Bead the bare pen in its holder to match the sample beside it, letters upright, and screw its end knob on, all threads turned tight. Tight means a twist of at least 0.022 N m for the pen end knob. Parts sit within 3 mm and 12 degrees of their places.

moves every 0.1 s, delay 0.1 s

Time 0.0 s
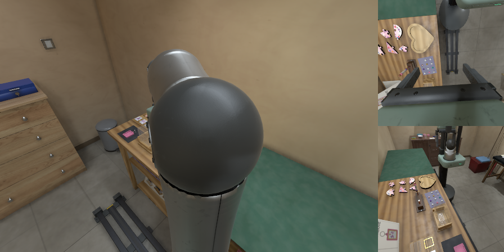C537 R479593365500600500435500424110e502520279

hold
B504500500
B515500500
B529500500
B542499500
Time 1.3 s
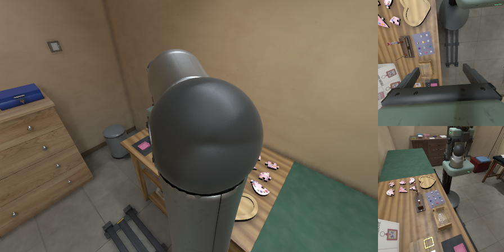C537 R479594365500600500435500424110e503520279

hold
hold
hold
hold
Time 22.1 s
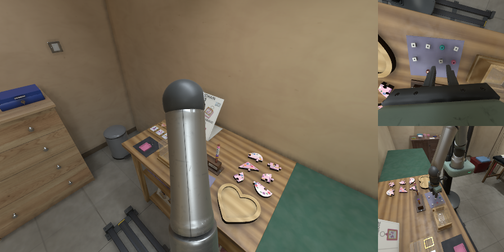C537 R505676386500600500409500542025e496543337

R500510500
hold
hold
R500500500
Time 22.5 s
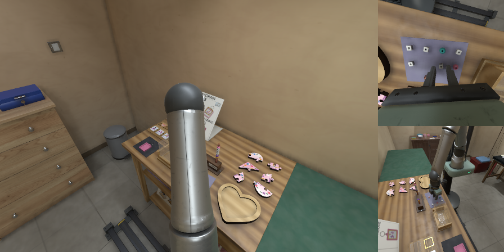C537 R505680387500600500409500542025e497545339

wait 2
R500506500500500500497
R500511499500500500496
R500511500500500500497
R500509500
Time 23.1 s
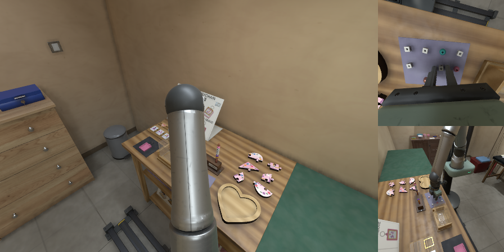C537 R505684386500600500409500542019e497547341

hold
hold
hold
R500500500500500500497
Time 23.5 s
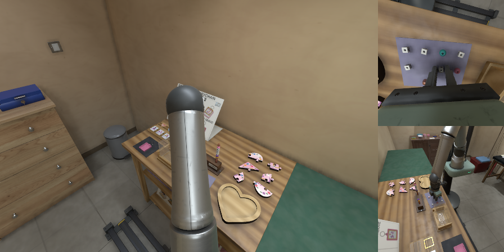C537 R505685386500600500409500542019e497548342

R500500500500500500496
R500500500500500500497
hold
R500500500500500500497
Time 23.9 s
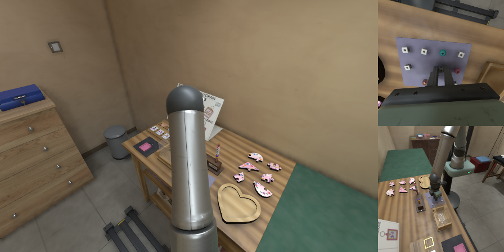C537 R505685386500600500409500542013e497548342

hold
hold
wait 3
R500489501
R501477502500501500500
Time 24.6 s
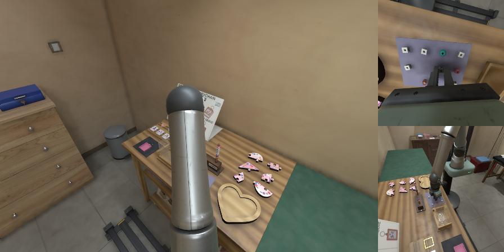C537 R505683386500600500409500542012e497547340

R503467505500503500500
R504460510500505500500
R505456514500507500500
R507455516500509500500
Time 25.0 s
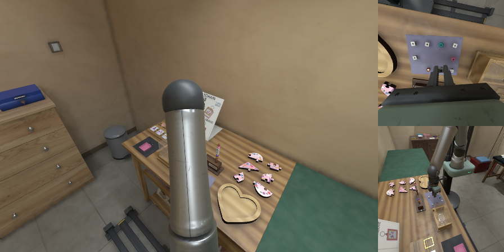C537 R506666391500600500413500549012e496539332

R507455516499509500500
R507455516499508500500
R508456518500509500500
R509457520500509500500
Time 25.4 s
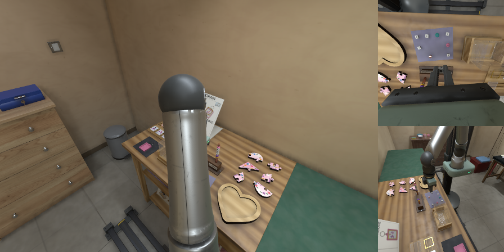C537 R510646398500600500420500560012e496535325

R510462524500507500500
R512469530500505500500
R515482534500503500500
R517495534
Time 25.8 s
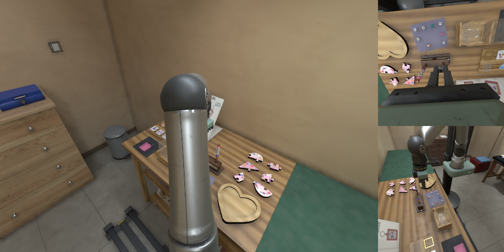C537 R515632411500600500426500567012e497538330

R515505526
R511508516
R506505507
R502502502
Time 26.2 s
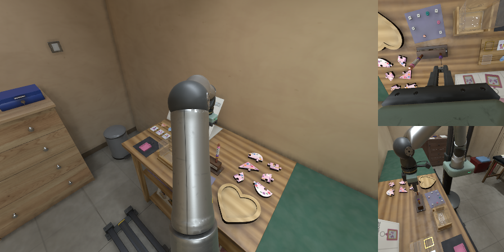C537 R520634418500600500426500567012e499543337

hold
hold
hold
R499508500
R499516501
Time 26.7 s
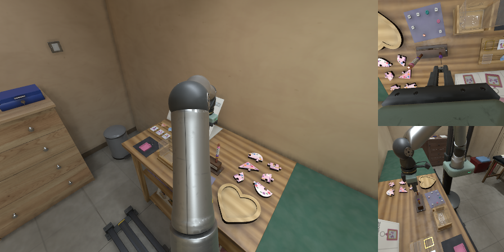C537 R520636419500600500426500567012e499543337

R499516501
R500511500
R500509499
R500511500
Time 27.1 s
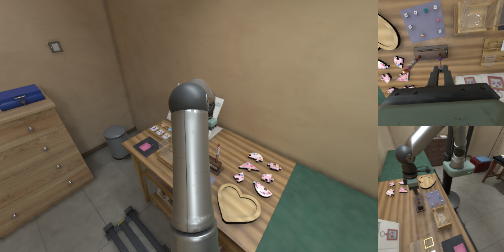C537 R520641419500600500426500567012e499545339

R500518500
R500524499
R500527499
R500526499
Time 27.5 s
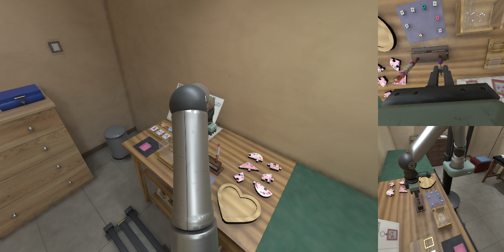C537 R520651418500600500426500567012e499548342

R500519500
R500512499
hold
R500501500
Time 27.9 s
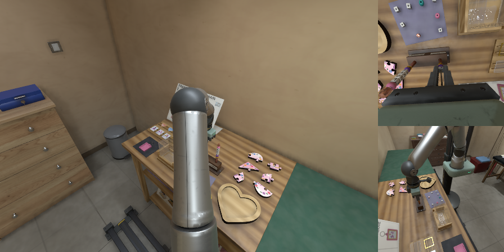C537 R520657418500600500426500567012e499550344

hold
hold
R500500500500500500512
hold
hold
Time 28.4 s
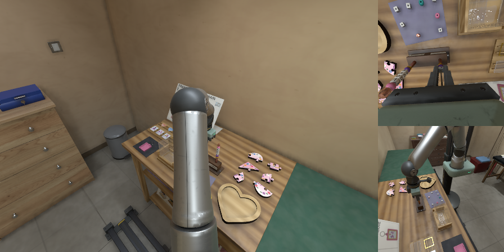C537 R520657418500600500426500567024e499550344

hold
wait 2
R493499492
R485498483
R478498475
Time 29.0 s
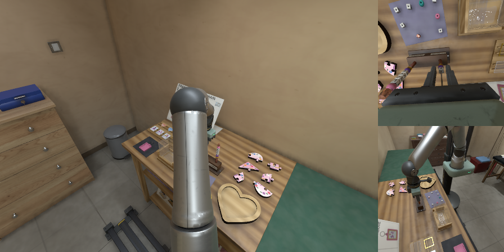C537 R518657416500600500426500567024e498548342

R473501469500502500500
R470506466500504500500
R470510465500505500500
R471513465499505500500
